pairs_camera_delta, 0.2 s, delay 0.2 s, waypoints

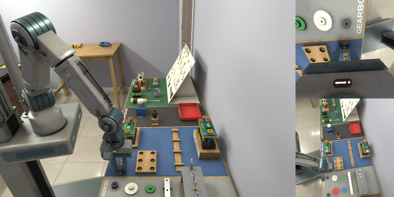R -108 269 777, 7 87 48, -100 4 6, 30. Base. Camera 623, -6 -88 -48

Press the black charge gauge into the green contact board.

position x=+0 y=-1 z=+0 rotation rx=+0.0 ry=+0.0 rz=-0.1 | base forward=+0 left=+0 turn_left=+0.0
